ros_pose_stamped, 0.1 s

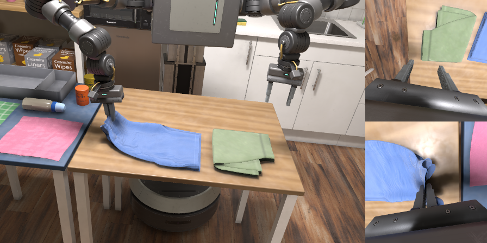R 436 -323 73, 3 14 -99, -14 -98 -14, 5. L 515 258 211, 0 0 -100, -31 -95 0, 62. Base. Camera 1491 -213 723, -84 12 -53, 9 99 9
right_pose: {position: {x: 0.4360, y: -0.3227, z: 0.0726}, orientation: {x: -0.995, y: 0.073, z: -0.008, w: 0.071}}
right_gripper: {position: 0.0045}
left_pose: {position: {x: 0.5153, y: 0.2578, z: 0.2114}, orientation: {x: -0.988, y: 0.156, z: 0.001, w: 0.001}}
left_gripper: {position: 0.0615}
base: {forward: 0.0000, left: 0.0000, turn_left: 0.000}

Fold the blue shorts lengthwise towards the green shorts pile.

right_pose: {position: {x: 0.4376, y: -0.3150, z: 0.0908}, orientation: {x: -0.995, y: 0.074, z: -0.002, w: 0.063}}
right_gripper: {position: 0.0000}
left_pose: {position: {x: 0.5153, y: 0.2582, z: 0.2112}, orientation: {x: -0.988, y: 0.156, z: 0.001, w: 0.001}}
